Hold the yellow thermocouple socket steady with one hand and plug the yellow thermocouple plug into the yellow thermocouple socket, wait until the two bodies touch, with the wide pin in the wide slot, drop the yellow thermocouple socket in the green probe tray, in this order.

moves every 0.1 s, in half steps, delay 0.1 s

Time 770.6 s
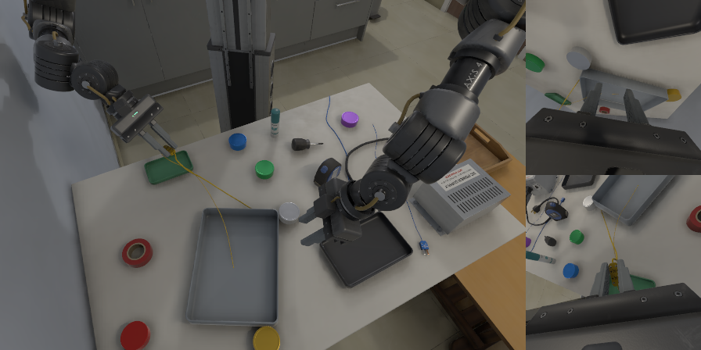C555 R447645372561574471442516420015e370602442 L524649320449586500501501400039e590554362

R460578525493460534500
R472570518496464526500
R485556511498474520500
R491544507499480516500
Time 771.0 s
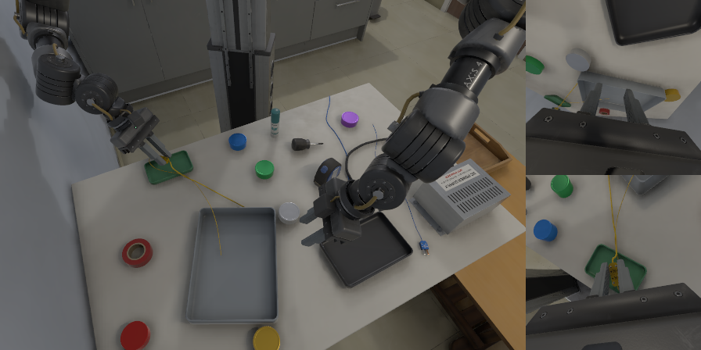C555 R439660376551584482463503407015e367600439 L524649320450587500500501400039e590554362

R498524502
R498510502
hold
R500498500500500500500
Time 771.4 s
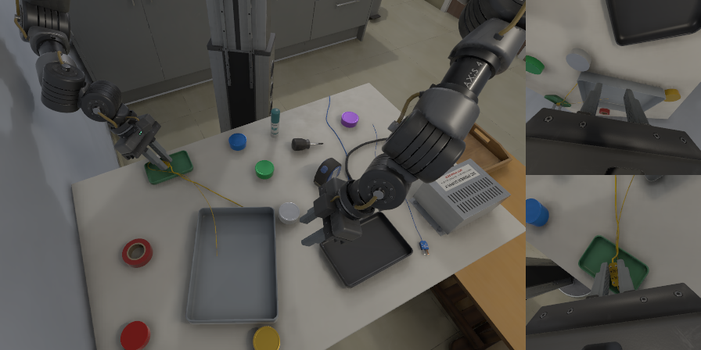C555 R439664377547587485469500405015e368600437 L524649320450587500500501400039e590554362

R500500500
hold
L500502500500500500521
L494514500
L486530499498500500500
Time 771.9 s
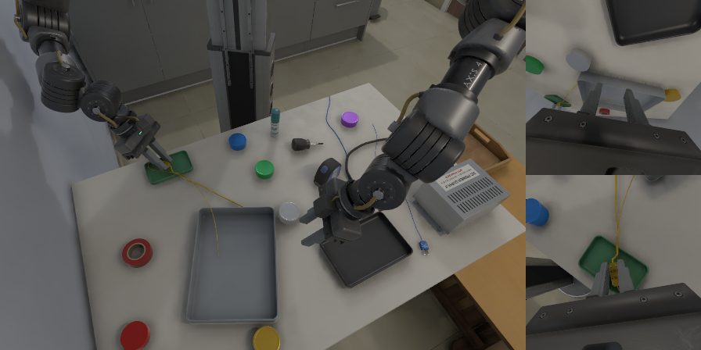C555 R439664377547587485469500405015e368600436 L524649320450587500500501400046e589554362

L480544500
L474552500
L472556500500498500500
L468552499
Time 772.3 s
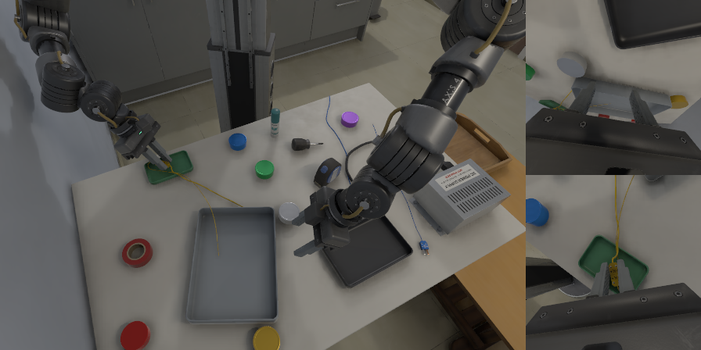C555 R439664377547587485469500405015e368600437 L519659320450586500500500400060e582561361

L470544500
L472532500
L474518500
L476506500
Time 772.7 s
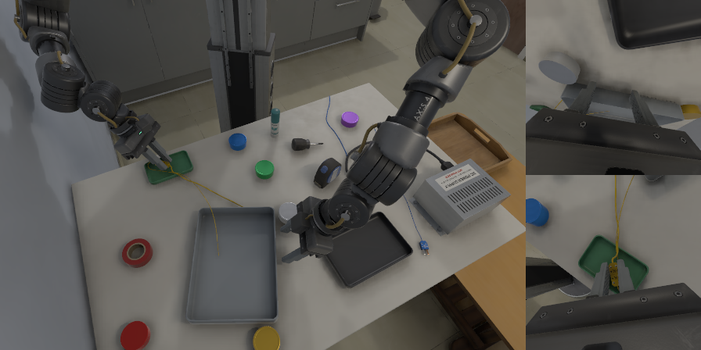C555 R439664377547587485469500405015e368600436 L514666320450586500501500400060e577565361

L482498504498496500500
L483498511500492500500
L480500518500486500500
L476500524500484500500
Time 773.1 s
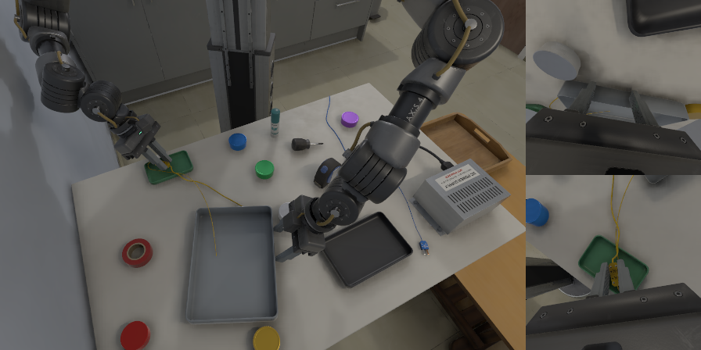C555 R439664377547587485469500405015e368600436 L510666322450587497506500400060e576567362

L472500526500480500500e517508513
L470498526500480500500
L466500527500480500500
L466500525500480500500
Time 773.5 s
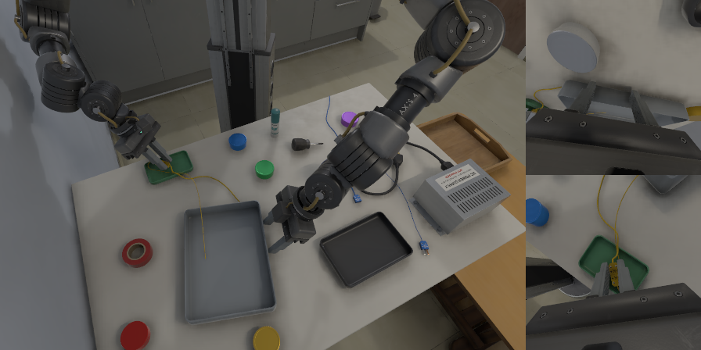C555 R439664377547587485469500405015e368600436 L504666327451587491519500402060e579569364

L464500525500478502500
L462500523500478502500
L464500521500478500500
L466500519500480500500
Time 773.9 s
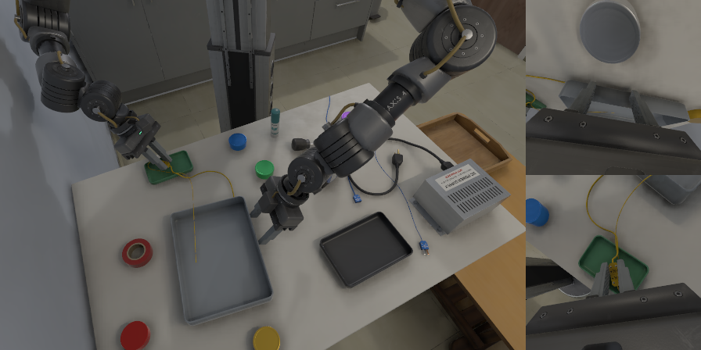C555 R439664377547587485469500405015e368600436 L498666331452587484531500405060e579572367

L471498516500484500500
L475500512500486500500
L481500506500490500500
L487500507500492500500
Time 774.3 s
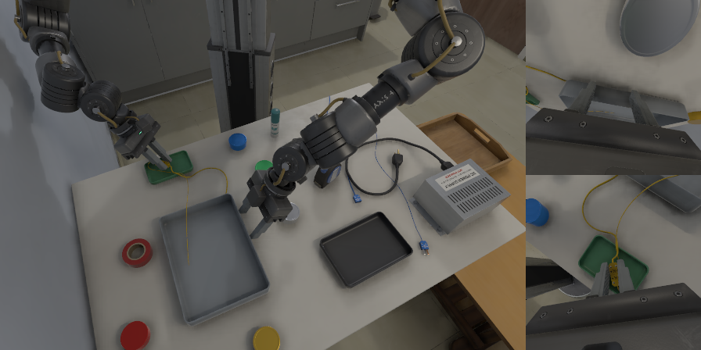C555 R439664377547587485469500405015e368600436 L493666334455587479541500409060e577575368

L501492508
L515482511
L529462514
L537444517
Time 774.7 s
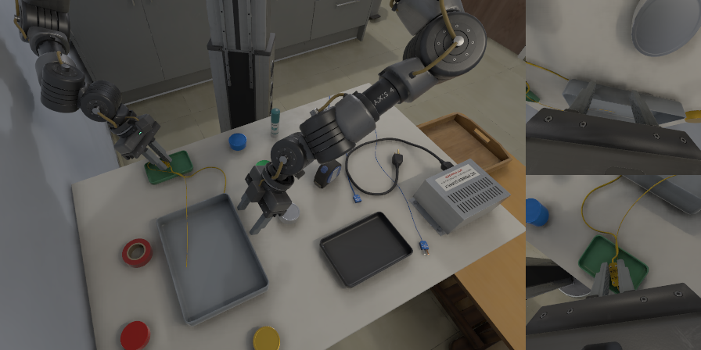C555 R439664377548587485469500405015e368600436 L494663335455587478544500410060e578575369

L543424520e560452501
L542414522e562442501
L541404519e560438501
L537404517e554442502
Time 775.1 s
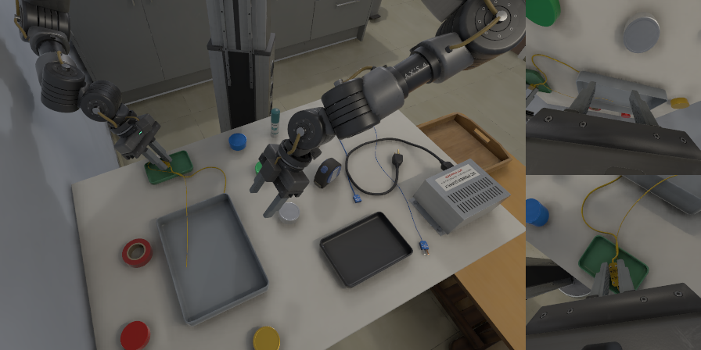C555 R439664377547587485469500405015e368600436 L502648339455587478544500410060e589567370

L531416515e542448499
L523436510
L514464505
hold
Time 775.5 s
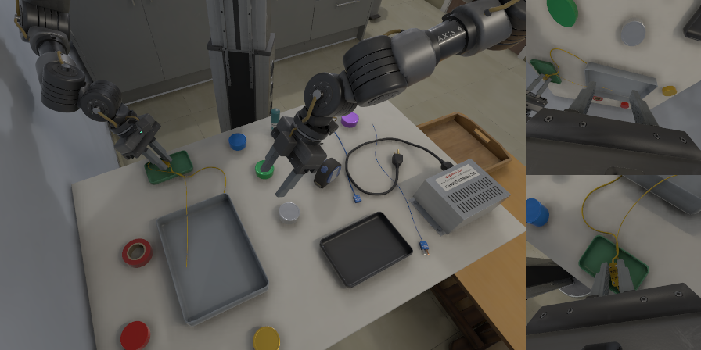C555 R439664377547587485469500405015e368600437 L507633342455587478544500410060e597557370

hold
hold
R502500500
R508504503 L500500502
R510506503
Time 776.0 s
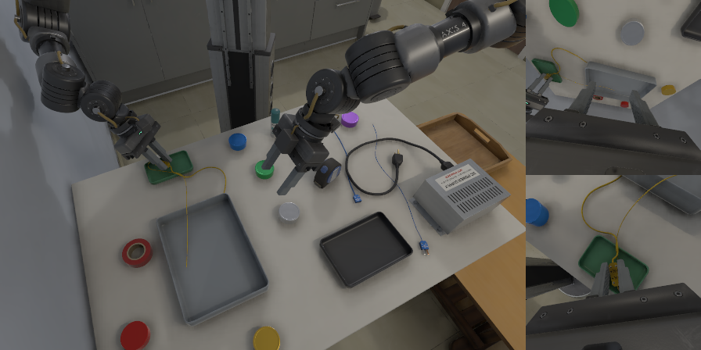C555 R439664377547587485469500405015e368600436 L508633342455587478544500410060e598556370

R510508503
R504508502 L500500500
R502510502
R500510500
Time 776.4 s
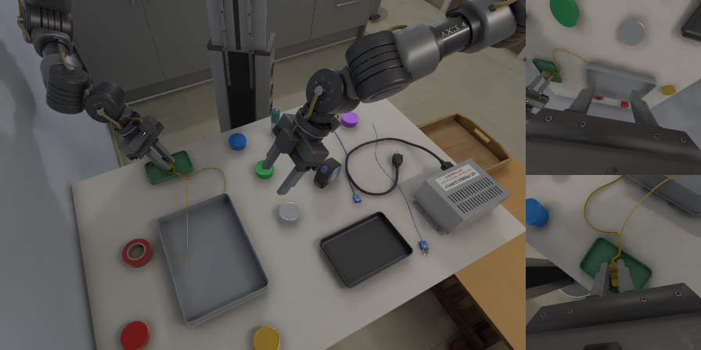C555 R440666377547587485469500405015e370601437 L508633342455587478544500410060e598556370

R500510500
R500510500
R502508500
R500500500
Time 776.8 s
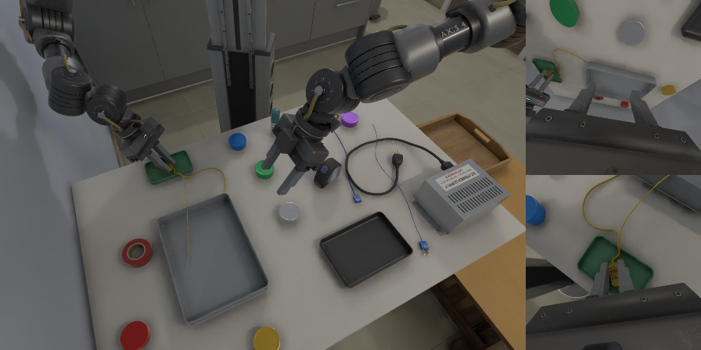C555 R440667377548587485469500405015e370601437 L508633342455587478544500410060e598556370

hold
hold
hold
hold
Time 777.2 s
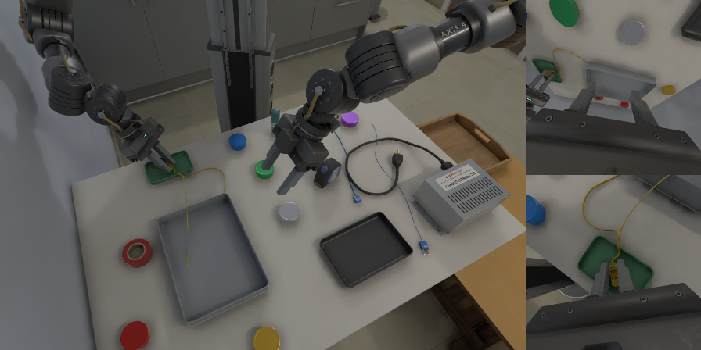C555 R440667377547587485469500405015e370601437 L508633342455587478544500410060e598556370

hold
R500500500500500500514
hold
hold
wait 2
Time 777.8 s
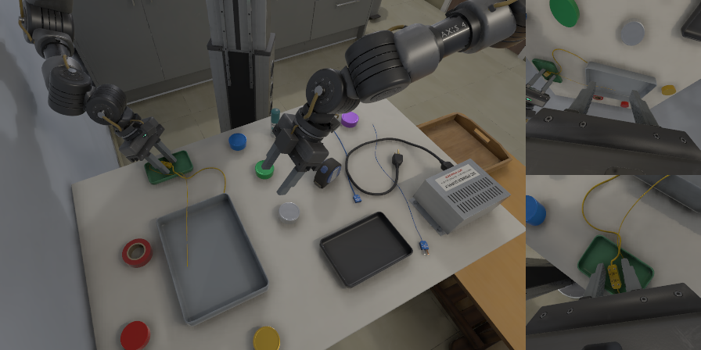C555 R440667377547587485469500405029e370601437 L508633342455587478544500410060e598556370

hold
hold
R500492500
R500480500
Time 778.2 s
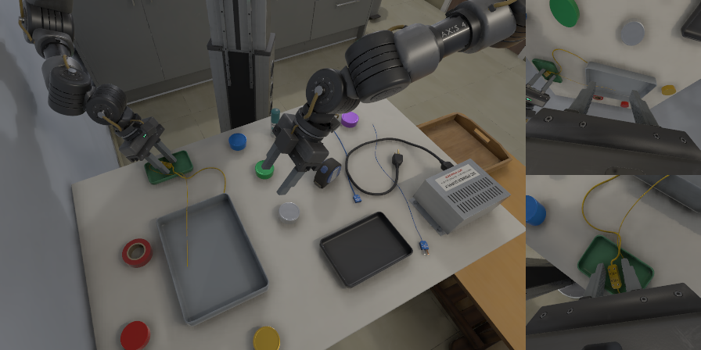C555 R440667377547587485469500405029e370601437 L508633342455587478544500410060e598556370

R496456502
R490432503
R480408504
R471392508e437444457
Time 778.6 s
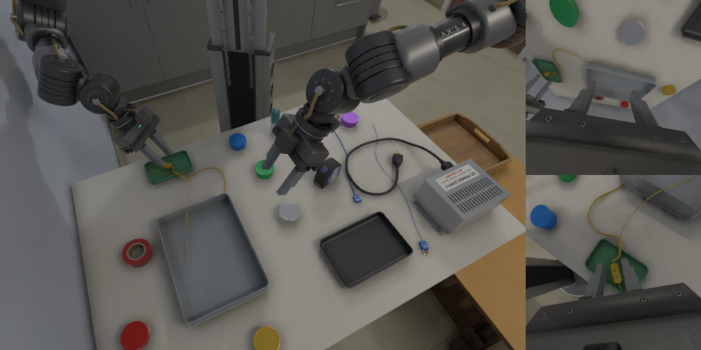C555 R439657378547587484469500405029e367599436 L508633342455587478544500410060e598556370

R467396509e422426449
R469412509e426420450
R500500496500500498500
hold
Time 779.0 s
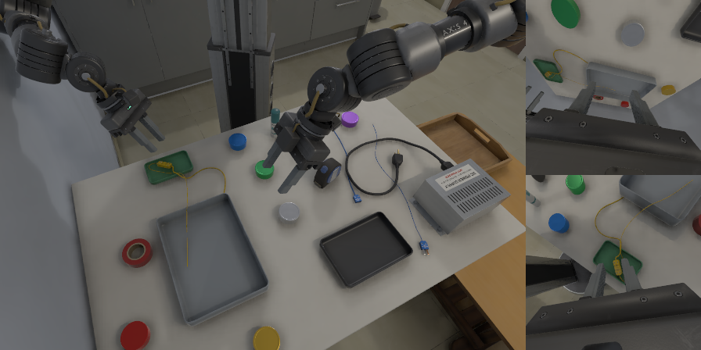C555 R437647379547587484469500405029e360594432 L508632343455587478543500410060e598556370

hold
R502498502500500498500
hold
R502500500500502500500
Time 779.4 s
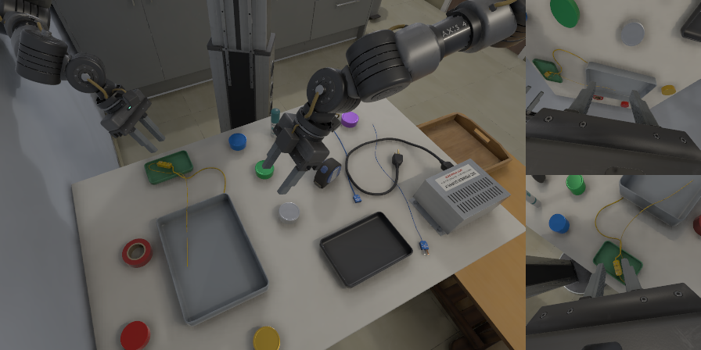C555 R438647379548586484469500405029e360594432 L508632342455587478544500410060e598556370

R504498500500514500500 L496500498
R514492503502526502500
R539482511502542502500
R559474517500552500500e538524499
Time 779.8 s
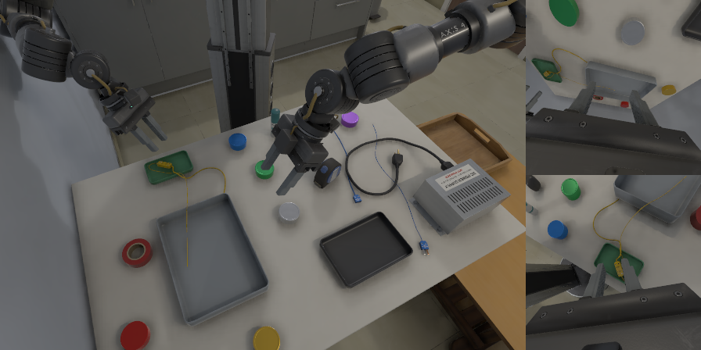C555 R440646379544587478454500411029e363596433 L507633342455587478544500410060e598556370

R555476517498550498500e530518496
R535482509498540498500e522512498
R514492503498524500500e514506499 L498500500
Re508504501
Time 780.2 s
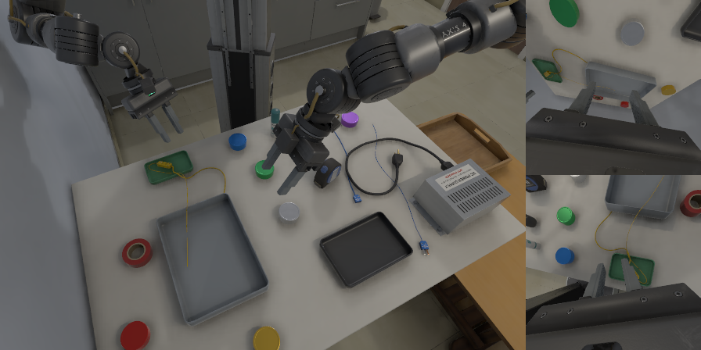C555 R448642382537586466433500426029e367599432 L508632342455587478544500410060e598556370

hold
hold
hold
L502500500
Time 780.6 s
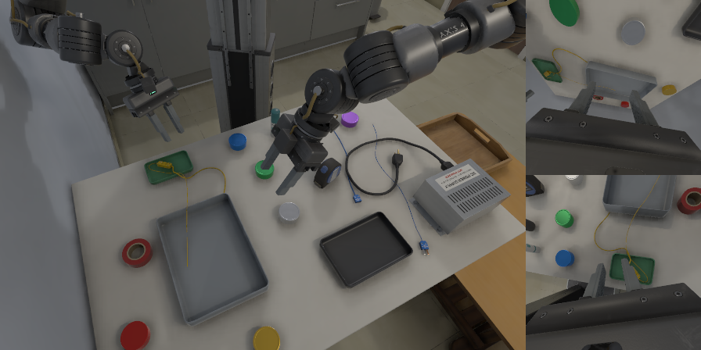C555 R448642382537586465431500427029e368599432 L507633342455587478543500410060e598556370

hold
hold
R500500500
hold
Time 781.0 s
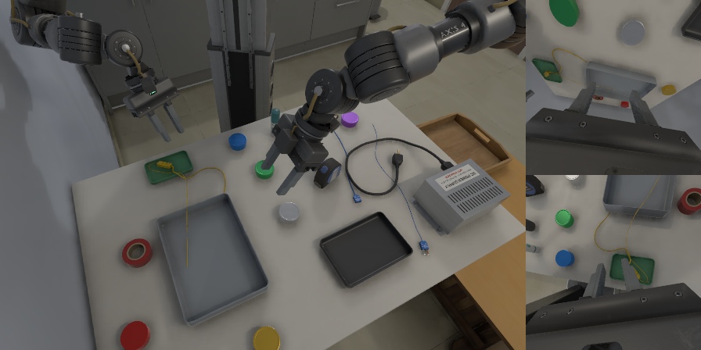C555 R448642382537586465431500427029e368599433 L507633342455587478544500410060e598556370

hold
hold
hold
hold
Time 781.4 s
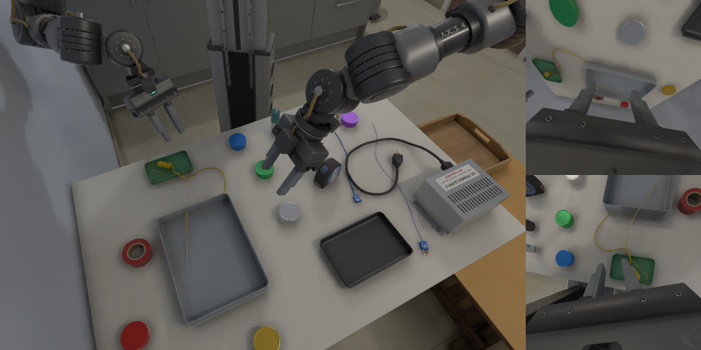C555 R448642382537586465431500427029e368599432 L507633342455587478544500410060e598556370

hold
hold
hold
hold
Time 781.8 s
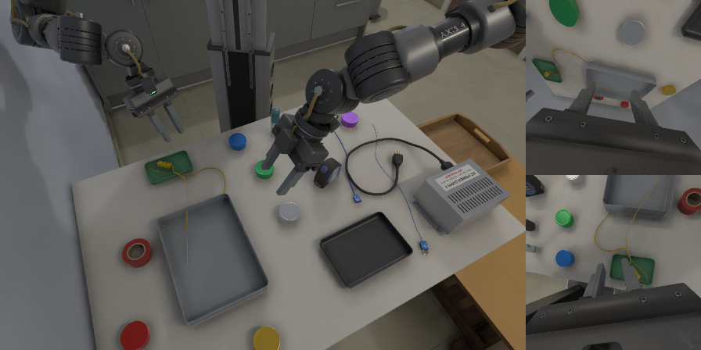C555 R448642382537586465431500427029e368599432 L507633342455587478544500410060e598556370

done
